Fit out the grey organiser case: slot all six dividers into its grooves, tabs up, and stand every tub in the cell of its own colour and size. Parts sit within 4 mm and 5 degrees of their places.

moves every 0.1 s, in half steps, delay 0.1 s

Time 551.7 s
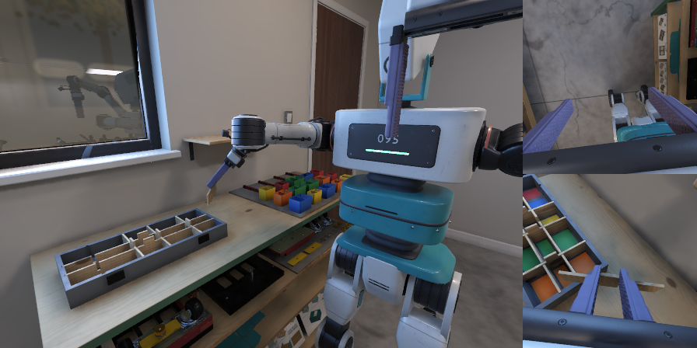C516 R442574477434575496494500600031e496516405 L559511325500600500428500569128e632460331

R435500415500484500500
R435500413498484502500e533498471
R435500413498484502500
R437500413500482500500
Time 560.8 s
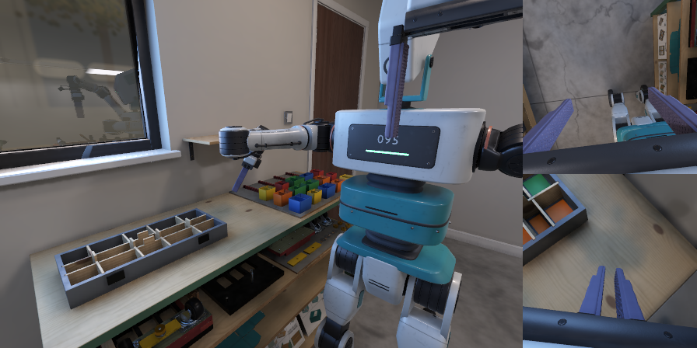C516 R476585504455589504510500599017e479523431 L559510325500600500428500569128e632460331

R585500571499526492500e473476590
R587502567499524492500e478472596
R592502564499524492500e485492601
R592502564499524492500
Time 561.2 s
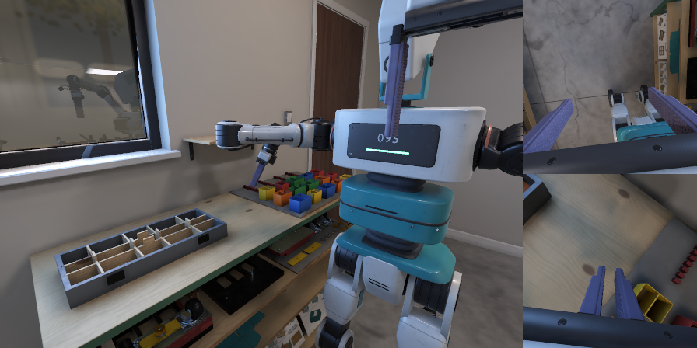C516 R495585519461591511529500596017e474520453 L559511325500600500428500569128e632460331

R592502562499522492500
R592500560499520492500
R594500560499520494500
R595500556499520494500
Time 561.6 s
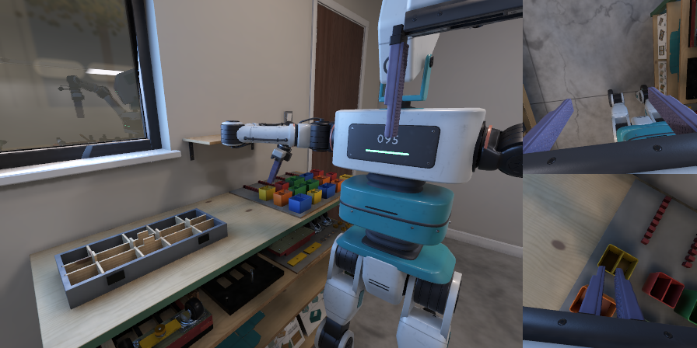C516 R519585534469594516545500589017e476521478 L559510325500600500428500569128e632460331

R595502554499518494500
R597502552498516496500
R597500552498514496500
R597500550498514496500
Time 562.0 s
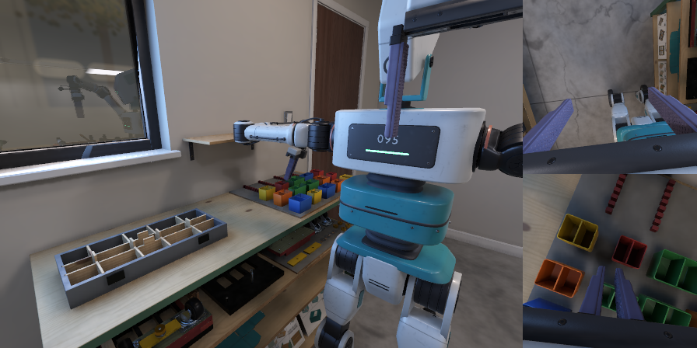C516 R540585546474595517555500583017e487522502 L559510325500600500428500569128e632460331

R597502548498514496500
R600502547498512496500
R600502545498510496500
R600500543498510496500
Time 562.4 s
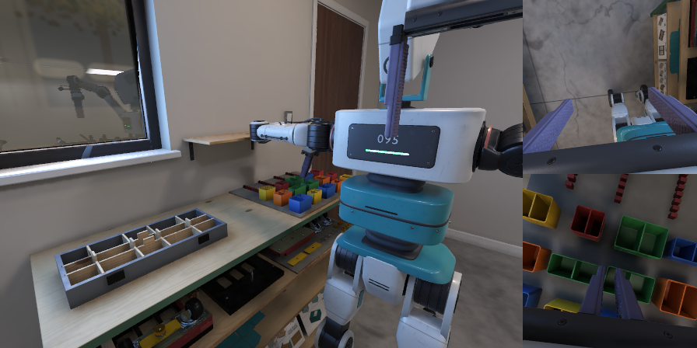C516 R560586554477596517562501579017e504524520 L559510325500600500428500569128e632460331

R600500543500510498500e583498557
R600500541500508498500e587494549
R600502541500508498500e588496541 Le502498498
R601502539500506496500
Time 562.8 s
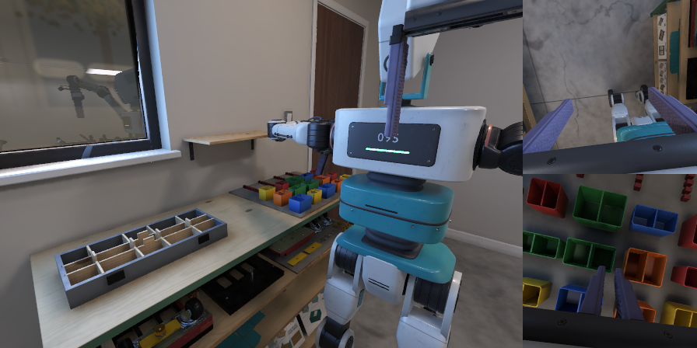C516 R582586564479596517567501575017e524523531 L559511325500600500428500569128e633459331

R603502539500506496500
R603502537
R603502535502504498500
R601502535502504498500
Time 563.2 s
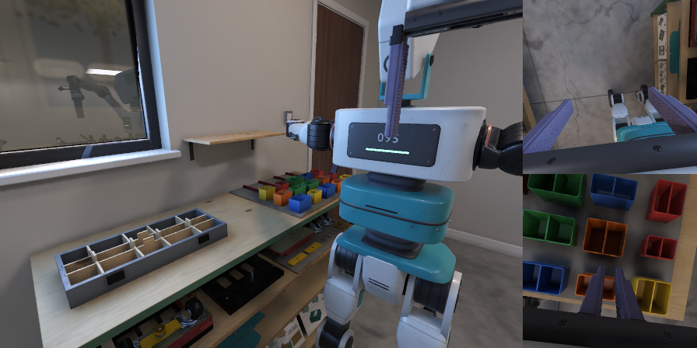C516 R605586571481597518569501573017e546523536 L559510325500600500428500569128e632459331

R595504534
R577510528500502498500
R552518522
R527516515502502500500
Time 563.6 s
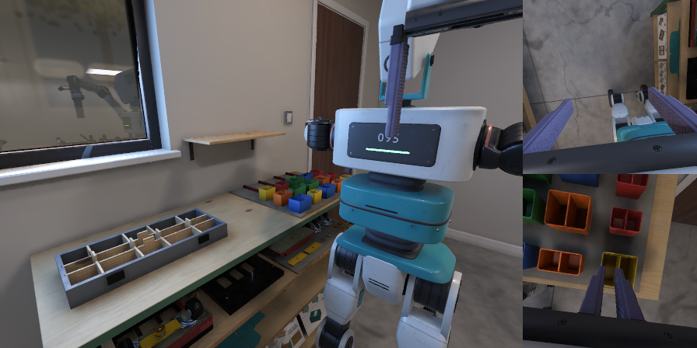C516 R623589578481597517570501572017e566524535 L559510325500600500428500569128e632459331

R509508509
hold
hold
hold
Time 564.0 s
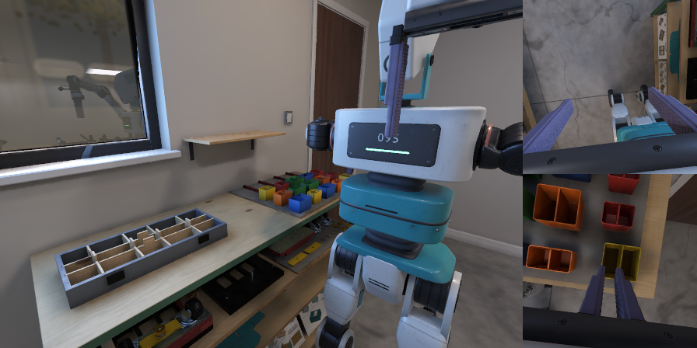C516 R623590578481597518570500571017e568525535 L559511325500600500428500569128e632459331

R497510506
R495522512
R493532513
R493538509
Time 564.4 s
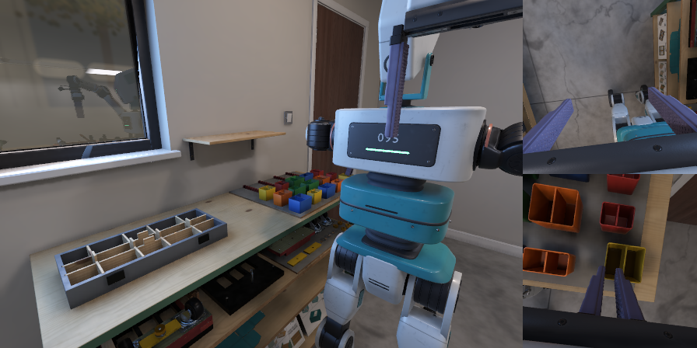C516 R622594580481597518570500571017e568527535 L559510325500600500428500569128e632459331

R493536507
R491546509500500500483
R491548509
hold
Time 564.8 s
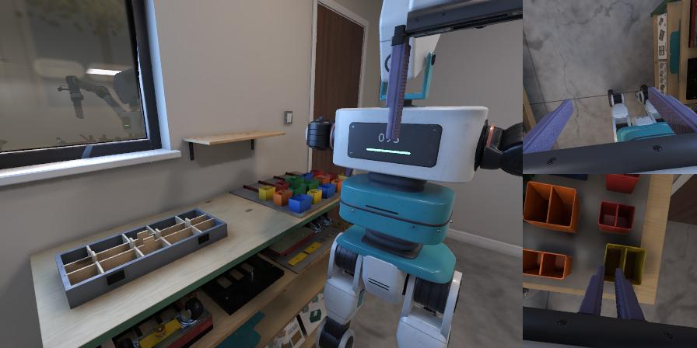C516 R622594581482597518570499571017e568527535 L559511324500600501428500569128e633459331

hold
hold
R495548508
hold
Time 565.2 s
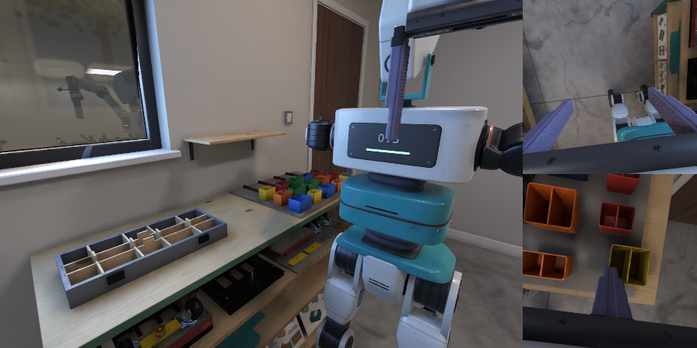C516 R622594581482597519570499571000e567527535 L559511324500600501428500569128e633459331

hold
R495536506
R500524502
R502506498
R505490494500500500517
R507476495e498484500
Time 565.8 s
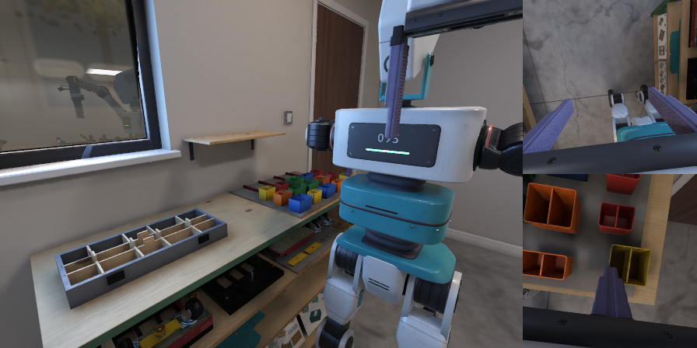C516 R622593580482597518570500571000e567527535 L559510326500600500428500569128e632459331

R507470495e504478502
R504482496
hold
hold
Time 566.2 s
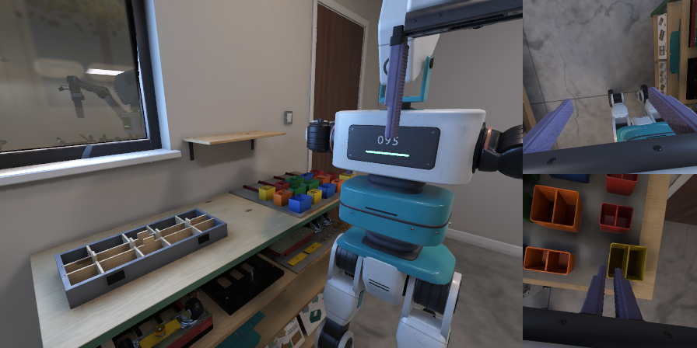C516 R623589580482597518570500571017e568524535 L559510325500600500428500569128e632460331

hold
hold
hold
hold
R500500500500500500525
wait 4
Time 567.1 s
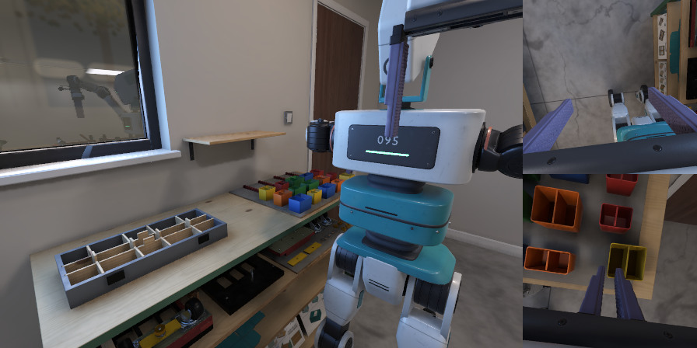C516 R623589580482597518570500571017e568524535 L559510325500600500428500569128e632460331

hold
hold
hold
R500496498
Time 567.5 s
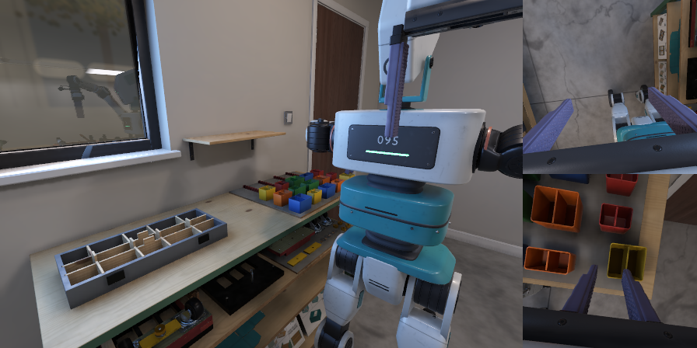C516 R623589580482597518570500571042e568524535 L559510325500600500428500569128e632460331

R502486496
R504480496
R505478494
R502484496
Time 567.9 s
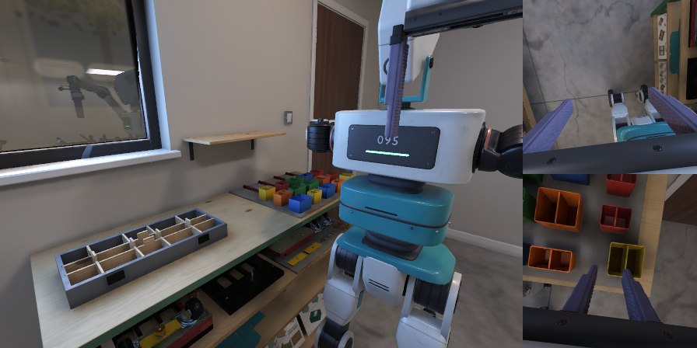C516 R624585579482597518570500571042e568522535 L559510325500600500428500569128e632460331

R502492498
hold
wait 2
B497500498
B489500494
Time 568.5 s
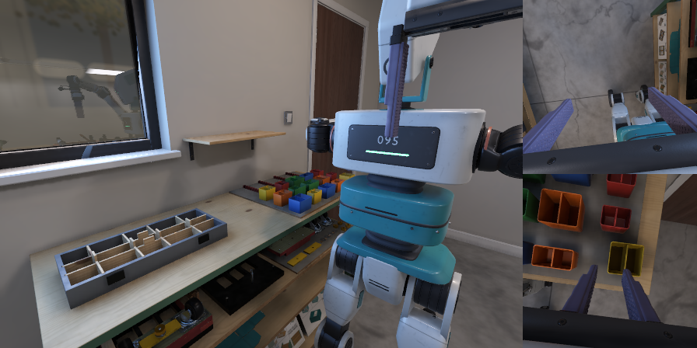C516 R624584579482597518570500571042e569522535 L559510325500600500428500569128e632460332

B483500492
B486500493
hold
hold
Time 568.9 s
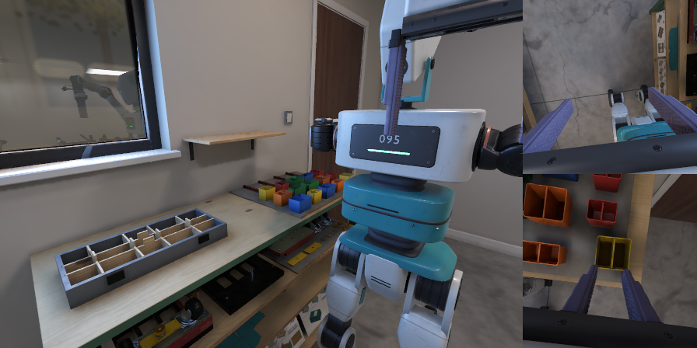C516 R632585583482597518572500570042e575522539 L562510331500600500429500571128e634460335

hold
hold
hold
hold
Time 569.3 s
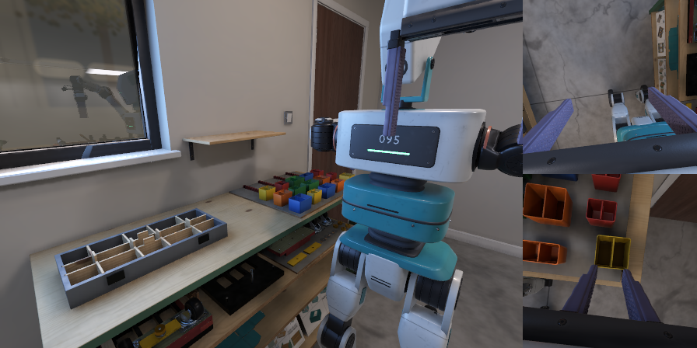C516 R631584582482597519572500570042e574522539 L561510330500600500429500570128e634460335

hold
R491498509496498496475
R480498520491496491500
R473510527489494491500
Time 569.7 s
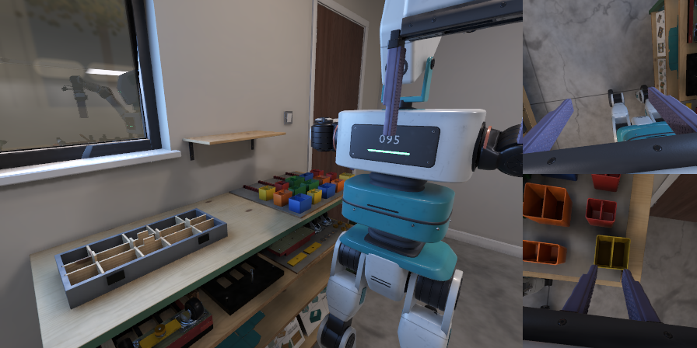C516 R629584584485598515571500571042e572522540 L561510330500600500429500570128e634460335

R473524527489494491500
R482530518493496493500
R491528509
R498516504
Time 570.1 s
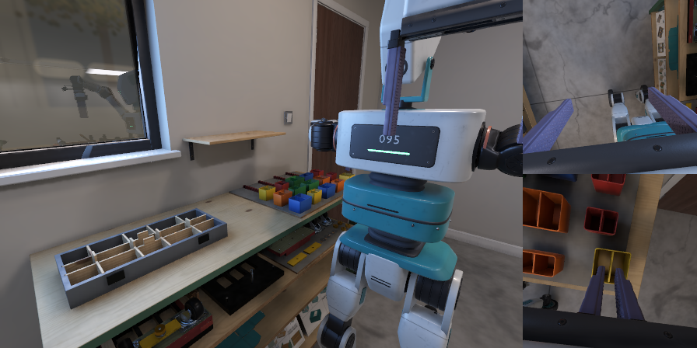C516 R625590588490599509568501573017e570525540 L561510330500600500429500571128e634460335

hold
hold
R500512500
R500524502
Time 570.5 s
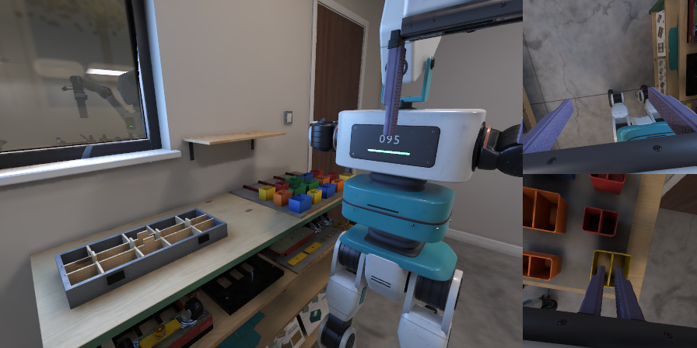C516 R625591588489599509568500573017e570526540 L561510330500600500429500570128e634460335

R498534504
R496536504
R496534504
R498526504
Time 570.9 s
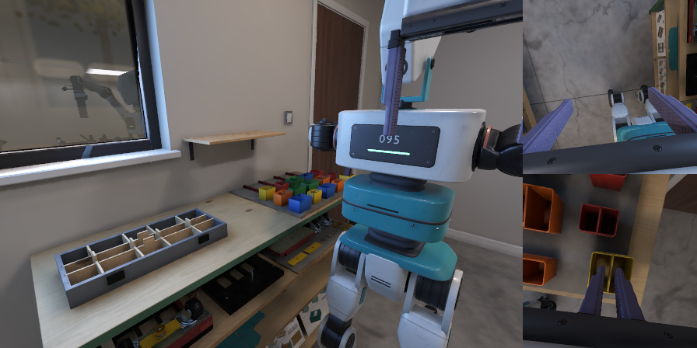C516 R624599589489599509568501573017e570529540 L561510330500600500429500570128e634460335

R500514502
R500504500
hold
R500500500500500498483
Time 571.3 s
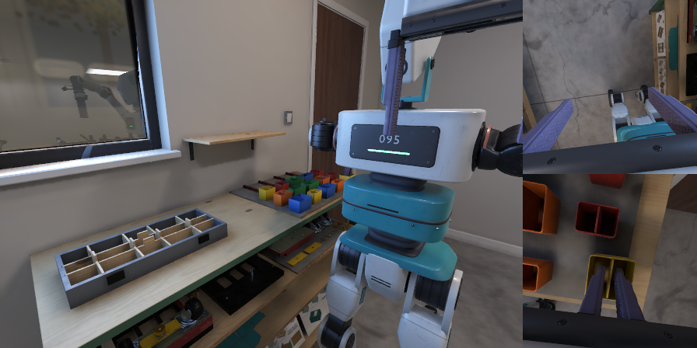C516 R624601589489599509568500573017e570530540 L561510330500600500429500570128e634460335

hold
hold
R500500500
hold
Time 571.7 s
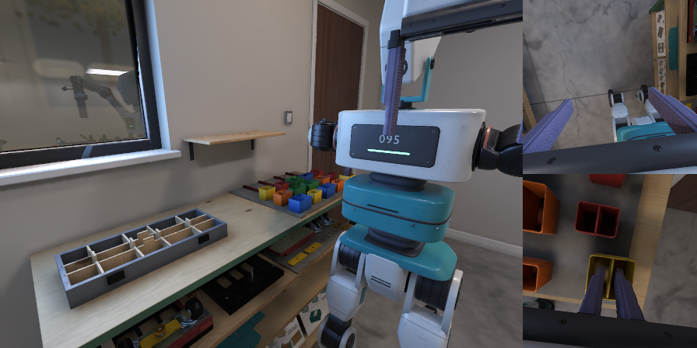C516 R624601589490599509568500573017e569530540 L561510330500600500429500570128e634460335

hold
hold
hold
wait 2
R500488500
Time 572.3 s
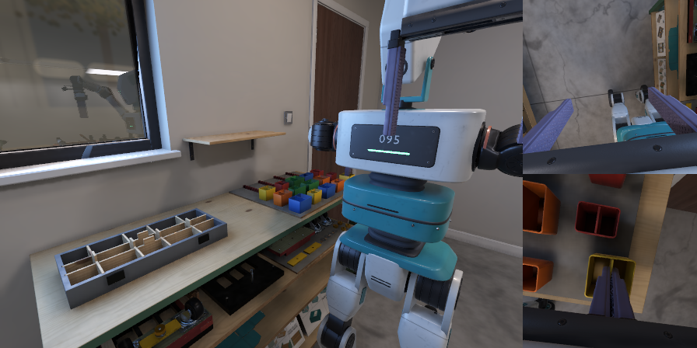C516 R624601589490599509568500573002e569530540 L561510330500600500429500570128e634460335

R500474500
R500456500
R500444500
R500438500
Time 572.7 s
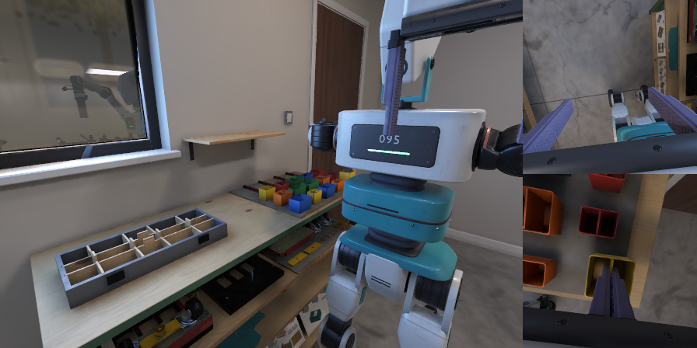C516 R624590589490599510569500573002e568526540 L561510330500600500429500570128e634460335

R498442500
R500454500
R500468500
R500484500
